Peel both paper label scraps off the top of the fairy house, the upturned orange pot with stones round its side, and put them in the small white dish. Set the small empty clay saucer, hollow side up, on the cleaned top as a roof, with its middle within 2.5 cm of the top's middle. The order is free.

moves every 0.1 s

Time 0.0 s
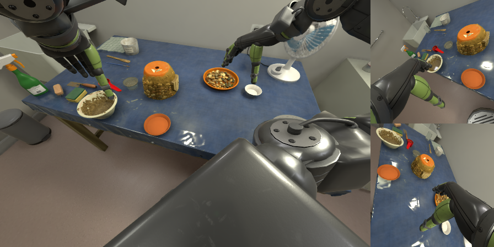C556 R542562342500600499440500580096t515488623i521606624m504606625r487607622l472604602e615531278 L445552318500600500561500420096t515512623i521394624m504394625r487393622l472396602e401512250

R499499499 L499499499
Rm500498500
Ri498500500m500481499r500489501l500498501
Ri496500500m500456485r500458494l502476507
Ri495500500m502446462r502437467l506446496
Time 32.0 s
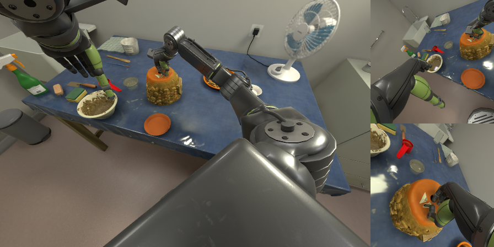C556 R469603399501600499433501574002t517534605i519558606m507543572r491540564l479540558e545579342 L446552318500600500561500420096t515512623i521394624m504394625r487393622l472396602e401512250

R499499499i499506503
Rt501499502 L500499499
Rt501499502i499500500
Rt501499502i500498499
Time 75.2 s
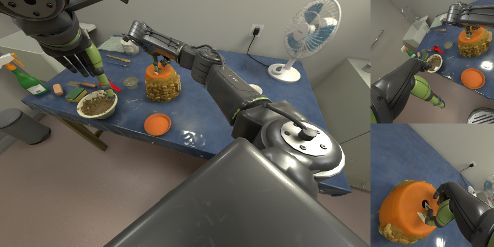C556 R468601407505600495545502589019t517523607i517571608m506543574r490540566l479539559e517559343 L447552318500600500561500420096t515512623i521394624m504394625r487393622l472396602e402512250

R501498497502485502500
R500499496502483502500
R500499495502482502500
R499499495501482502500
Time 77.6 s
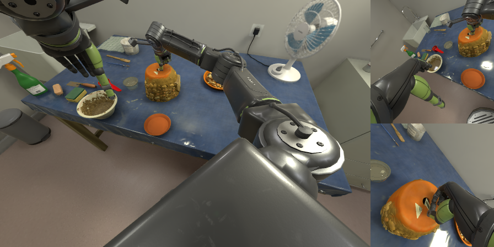C556 R468601407500600497495503600000t518540601i520553601m506543571r490540563l479540556e535563345 L447552318500600500561500420096t515512623i521394624m504394625r487393622l472396602e402512249

R500495494505500500500t499489506i497512507m500500502r500500502l500500502
Rt499488505m500500502r500500502l500500502
Ri498510504r500500502
Rm500500502r500500502l500500502
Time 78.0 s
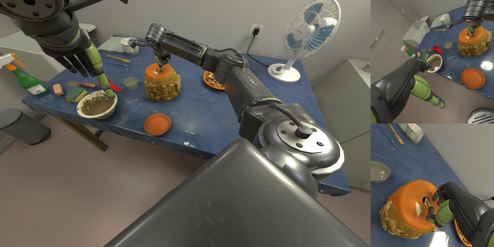C556 R468601407500600500495500600010t517529606i517565608m506543572r490540564l479540558e537563346 L446552318500600500561500420096t515512623i521394624m504394625r487393622l472396602e402512250

R499499498500502500500t500497500i500502500
R498499497501507500500m500500502
R497500497501510500500l500499500
R496501498501510500500
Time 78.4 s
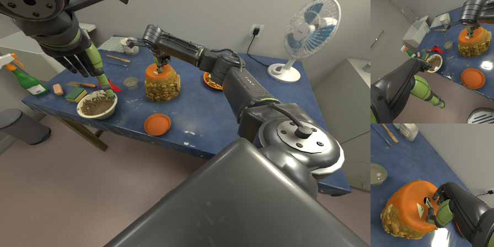C556 R467601407500600501506499600012t517527606i518566608m506543574r490540566l479539560e534563346 L446552318500600500561500420096t515512623i521394624m504394625r487393622l472396602e402512250

R497503498500507500500
R499505499500504500500 L500499498
R500505499
hold
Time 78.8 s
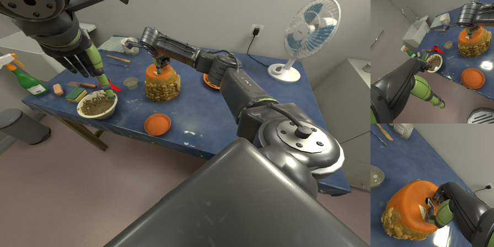C556 R466603407500600501511499599012t517527606i518566607m506543574r490540566l478539559e532564346 L447552317500600500561500420096t515512623i521394624m504394625r487393622l472396602e402512250

hold
hold
R501503501i499501501
R502504503
R503504504t500500501
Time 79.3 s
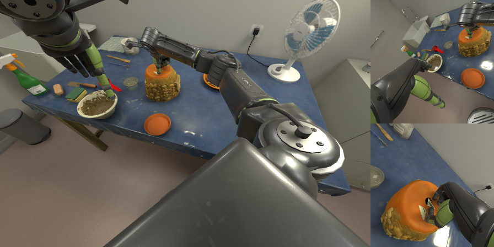C556 R466603408500600501511499599012t517527606i518565607m506543574r490540566l478539559e532564346 L446552318500600500561500420096t515512623i521394624m504394625r487393622l472396602e402512250

R503504504
R503504505i499503502
R504504505
R504504505
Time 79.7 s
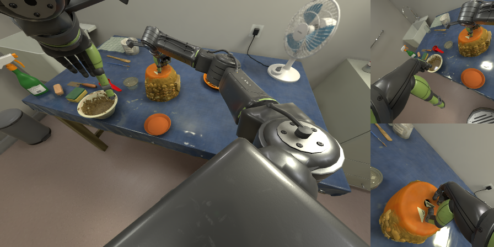C556 R467603410499600501511499599012t517527606i518565607m506543574r490540566l478539559e531563346 L446552318500600500561500420096t515512623i521394624m504394625r487393622l472396602e402512250

R504504505t500500501i499503502
hold
Ri499504502
Rt500499501
hold
R503502500500499499500
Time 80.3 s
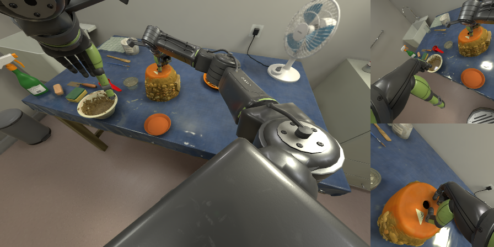C556 R467602411499600501511499599012t517528606i517566607m506543574r490540566l478539559e531563346 L446552318500600500561500420096t515512623i521394624m504394625r487393622l472396602e402512250

R504491502500498499500i499504502
R506480505501497500500
R513476515502495500500i500499500
R521482525502494500500
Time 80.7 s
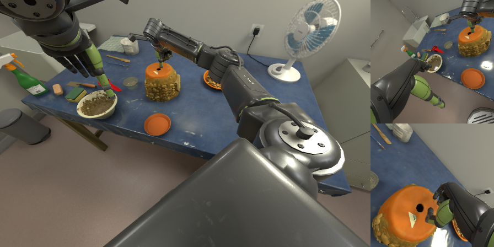C556 R470597414500600502506498600015t517527607i517569609m506543574r490540566l478539559e533561346 L447552317500600500561500420096t515512623i521394624m504394625r487393622l472396602e402512249

R526489532502494500500t500501499i501497498
R526493533502495500500i500498499
R521496527502496500500
R515498519502497500500
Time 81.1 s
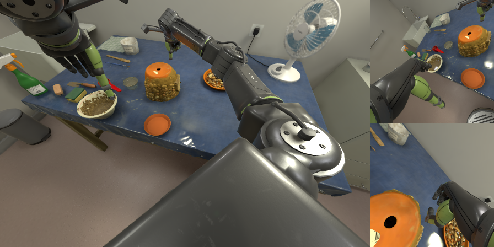C556 R481594428500600504499496600012t517527606i517567608m506543574r490540566l478539559e534558346 L446552317500600500561500420096t515512623i521394624m504394625r487393622l472396602e401512249

R508498509501498500500
hold
hold
hold
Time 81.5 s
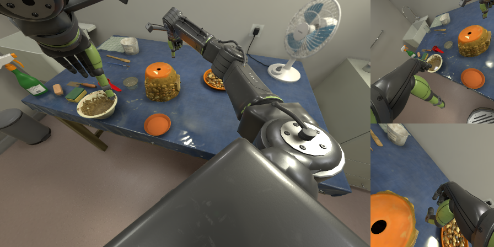C556 R483594431500600505497495600012t517528606i517566608m506543574r490540566l478539559e534558346 L446552317500600500561500420096t515512623i521394624m504394625r487393622l472396602e401512249

hold
Rt500497505i499504506
Rt500487514i497516515
Rt500473517i498530515
Rt499467511i500532507
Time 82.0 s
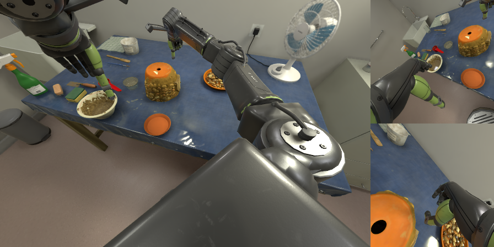C556 R483594431500600505497495600036t518514620i514585623m506543574r490540566l478539559e534558346 L446552317500600500561500420096t515512623i521394624m504394625r487393622l472396602e402512249

Rt499476503i501520501
Rt498488499i501508499
Rt498495499
hold
R500498497t500508501i500491502
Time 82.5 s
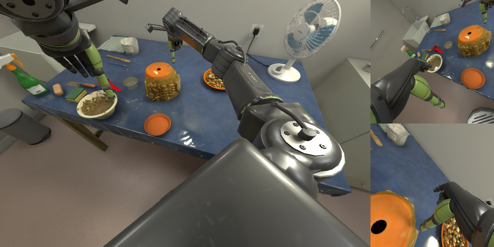C556 R483594431500600505497495600071t515489623i516605624m506543574r490540566l478539559e534558346 L446552317500600500561500420096t515512623i521394624m504394625r487393622l472396602e402512249

R498498495500496500500i499489501e504498500
R497498492500492500500t500508501
R497497489500488499500t500505500i500495500
R497497487500484499500t499500500
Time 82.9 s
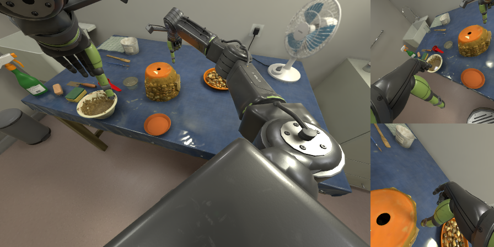C556 R482593428500600505486495599055t515499625i515594625m506543574r490540566l478539559e538558346 L446552317500600500561500420096t515512623i521394624m504394625r487393622l472396602e402512249

R496497487499481500500t500505501i501492501m500500499r500500499
R496497487499481500500t500502500i500499500m500501500r500501500
R496497487499482500500t500505500i500496500r500500499
R496497487499482500500t500500499i500504499m500500501r500500501
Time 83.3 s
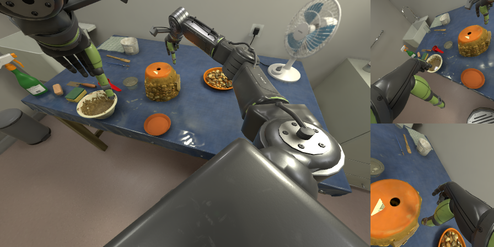C556 R480593423499600504460496591049t515502625i515589625m506544574r490540566l478539559e544559346 L446552317500600500561500420096t515512623i521394624m504394625r487393622l472396602e401512249

R495498487499481499500i500503500
R495498487499481499500
R496497487499481500500
R497497487499482500500
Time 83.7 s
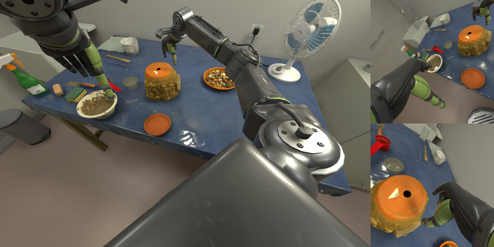C556 R478592418499600502436498576052t515501624i515592625m506544575r490540566l478539559e547560346 L446552317500600500561500420096t515512623i521394624m504394625r487393622l472396602e402512249

R496498487500482500500
R496498487499481500500
R496498487499481499500
R495498487499482499500
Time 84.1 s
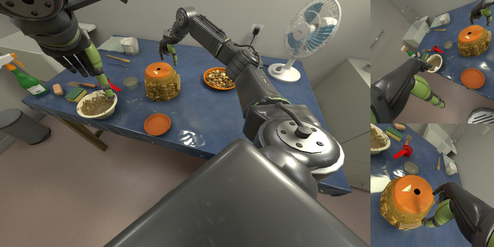C556 R476592413499600501417499556052t515501624i515592625m506544575r490540566l478539559e547561346 L446552317500600500561500420096t515512623i521394624m504394625r487393622l472396602e401512249

R495499486499482499500
R496499487499481500500e493496501
R497502488499482500500
R497504490500484500500
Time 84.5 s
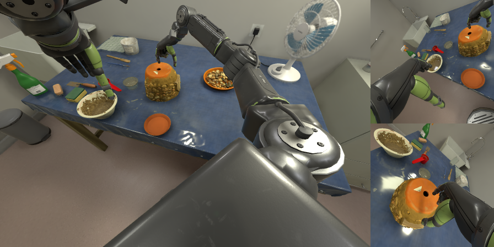C556 R475593408500600500405500531052t515501624i515592625m506544575r490540566l478539559e545560346 L446552317500600500561500420096t515512623i521394624m504394625r487393622l472396602e401512249

R498506493500490500500
R499505497
hold
hold
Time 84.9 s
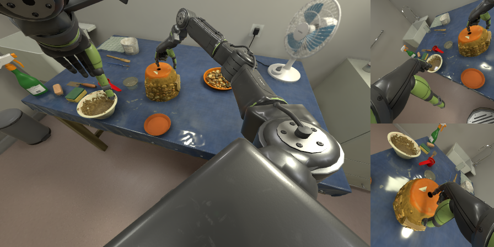C556 R474595407500600500403500523052t515501624i515592625m506544575r490540566l478539559e543561346 L446552317500600500561500420096t515512623i521394624m504394625r487393622l472396602e402512249

hold
R500503497
R499507495
R499509496
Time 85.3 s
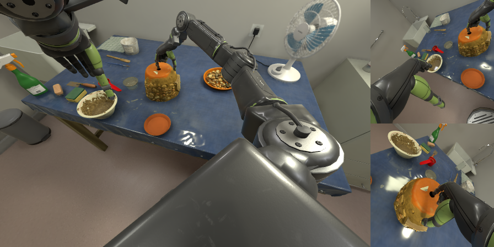C556 R474597406500600500403500523052t515501624i515592625m506544575r490540566l478539559e544562346 L446552317500600500561500420096t515512623i521394624m504394625r487393622l472396602e401512249

R500509498
R502511498
R504510497
R503506498
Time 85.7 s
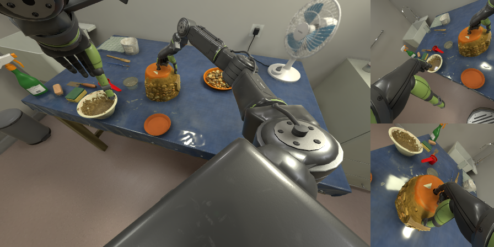C556 R475602406500600500403500523052t515501624i515592625m506544575r490540566l478539559e545565345 L446552317500600500561500420096t515512623i521394624m504394625r487393622l472396602e402512249

hold
R499498498
hold
Rt500506500i500495500
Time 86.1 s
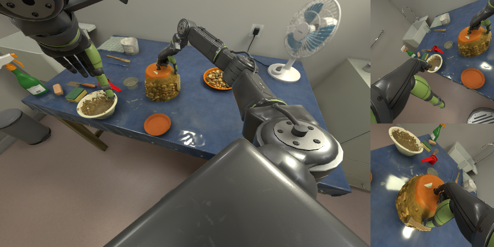C556 R475602406500600500403500523051t515502624i515592625m506544575r490540566l478539559e545565345 L446552317500600500561500420096t515512623i521394624m504394625r487393622l472396602e401512249

R499498499
R497499499t500506500i500495500
R497499499t500505500i500501500
R497498499t500509500i500493500m500500499r500500499
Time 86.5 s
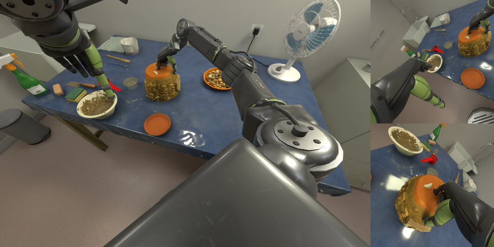C556 R474602406500600500403500523045t515505624i515588625m506544575r490540566l478539559e544565345 L446552317500600500561500420096t515512623i521394624m504394625r487393622l472396602e401512249

Rt500516500i500486500m500500497r500500497l501501498
Rt500510500i500493500
Rt500512500i500493500m500500497r500500497l500501498
Rt501513500i501492500r500501498
R500497499t501515500i501491500m500500498l500500499
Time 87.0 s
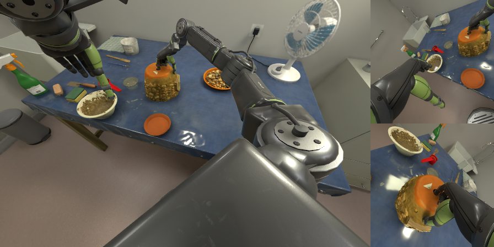C556 R474602406500600500403500523043t515506624i515584626m507544571r490541563l479540557e544565345 L446552317500600500561500420096t515512623i521394624m504394625r487393622l472396602e401512249

R500495498t501516499i501490499
R500492498t500517499i500488499m500500499r500500499l500500499
R500490498i501486499m500500499
R499487498t500517499i501484499r500500499
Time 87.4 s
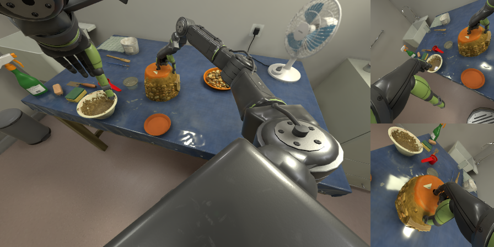C556 R474601406501600499403501523040t516509624i515585626m507544569r490541562l478540556e544564345 L446552317500600500561500420096t515512623i521394624m504394625r487393622l472396602e402512249

R500485498t500517499i501482499m500500499l501500499
R502492498t501517497i501480497m500500499r500500499
Rt501514497i501484497
Ri501486497
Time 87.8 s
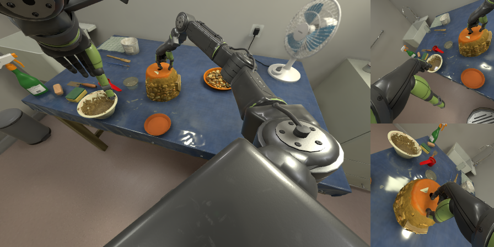C556 R473597406499600500403499523010t516530622i516568624m507544568r490541561l479540555e544563346 L447552317500600500561500420096t515512623i521394624m504394625r487393622l472396602e402512250

Rt500507499i501489498
Rt500508499i501492499
R500499498t499494503i499505503m500500506r500499506l500499505
Rt499494503i498505503 L499499498
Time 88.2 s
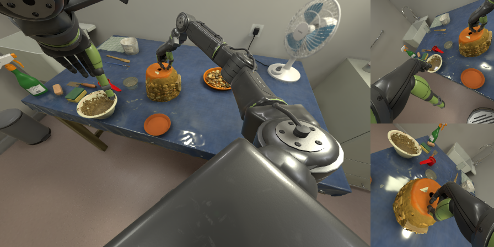C556 R474598406499600500403499523000t516536622i517558623m507543570r490540562l479539556e544563346 L446552317500600500561500420096t515512623i521394624m504394625r487393622l472396602e401512249

Rt499497503i498503503
R500499499t500491501i499510501
R500497499t500477500i499525500
R500494499500501500500t500468500i499540498
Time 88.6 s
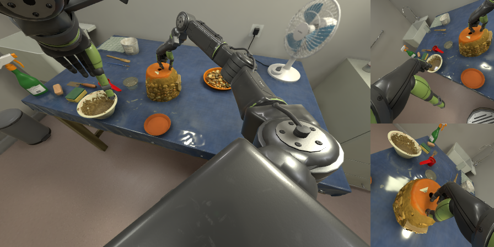C556 R474597406499600500403499523020t515523625i515572626m507544574r490540566l479539560e544563346 L446552317500600500561500420096t515512623i521394624m504394625r487393622l472396602e401512250

R498493497500507500500t500477500i501529498
R497495495500515500500i501509499
R495498494501519500500i500496501
R494498494501519500500
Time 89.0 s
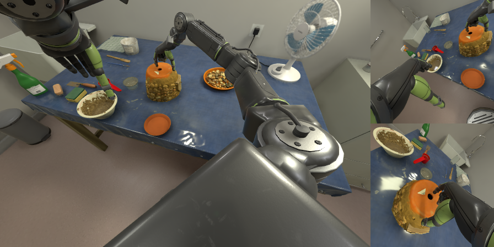C556 R473596405500600500408500540055t515500625i515596625m507544574r490540566l479539560e548563345 L446552317500600500561500420096t515512623i521394624m504394625r487393622l472396602e402512249

R494498495500519500500
R494498495500520500500t500501500
R494498494500520500500
R494498494500520500500
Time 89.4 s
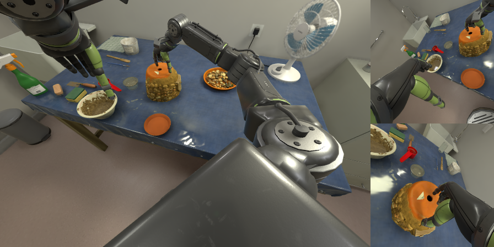C556 R470596404500600500424500565053t515500625i515594625m507544574r490540566l479539560e549564345 L446552317500600500561500420096t515512623i521394624m504394625r487393622l472396602e402512249

R494498494500519500500
R493498494500519500500
R494498494500520500500
R494498494500520500500e490498501
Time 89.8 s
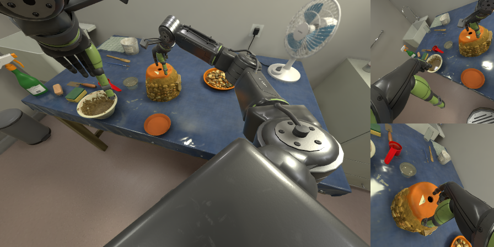C556 R468596402500600500446500584053t515500625i515594625m507544574r490540566l479539560e547564345 L446552317500600500561500420096t515512623i521394624m504394625r487393622l472396602e402512250

R494498494500519500500e489497501
R494498494501519500500e486499501
R494499494500519500500e483499501
R493499494500520500500
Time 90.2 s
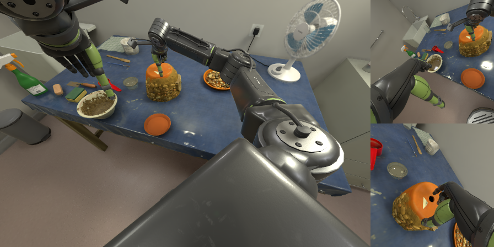C556 R465596400500600500472500596053t515500625i515594625m507544574r490540566l479539560e542563346 L447552317500600500561500420096t515512623i521394624m504394625r487393622l472396602e402512250

R493498495500520500500
R494498494500519500500
R495498494500519500500
R495499494500519499500
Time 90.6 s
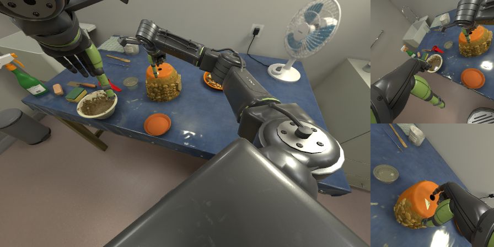C556 R463595398499600500501500600053t515500625i515594625m507544574r490540566l479539560e534563346 L447552317500600500561500420096t515512623i521394624m504394625r487393622l472396602e402512250

R495499495500519499500
R496498496501519500500
R498498497501512500500
R499498498
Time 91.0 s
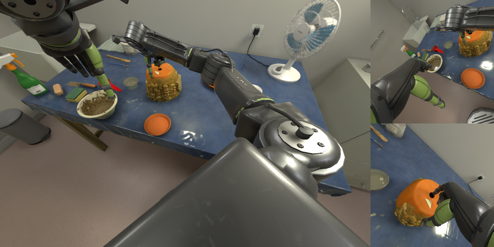C556 R461595397500600500526500597053t515500625i515594625m507544574r490540566l479539560e526562345 L447552317500600500561500420096t515512623i521394624m504394625r487393622l472396602e402512250

hold
R500498499500500500500
hold
R500499498
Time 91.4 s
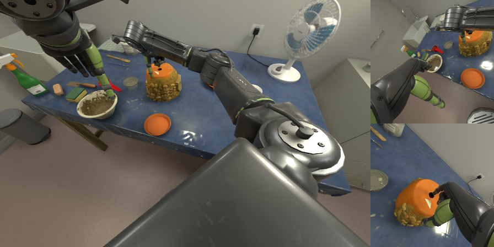C556 R461595397500600500526500596053t515500625i515594625m507544574r490540566l479539560e525562345 L447552317500600500561500420096t515512623i521394624m504394625r487393622l472396602e402512250

R500502498
R501506499502500499500
R501509499
R500510498502500500500
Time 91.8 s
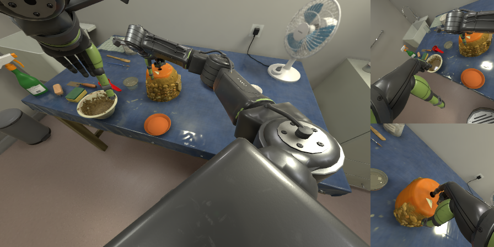C556 R461598397501600502526498596053t515500625i515594625m507544574r490540566l479539560e526564344 L447552317500600500561500420096t515512623i521394624m504394625r487393622l472396602e402512250

R500511497503500500500
R499511496503500499500
R499510495502500499500e500504499
R499509495502500499500e499501500
